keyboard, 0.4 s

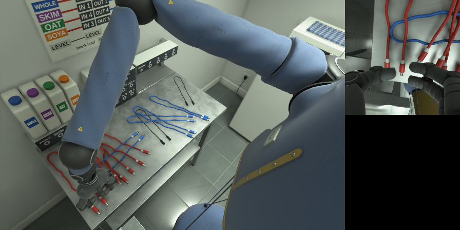R -209 841 250, 1 100 -1, 60 0 80, 23, tips 0 -24 158, 15 22 160, -15 22 160. Base. Camera 898, 8 77 63, 100 -10 0

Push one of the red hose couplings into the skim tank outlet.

> a1 f5 s3 q1
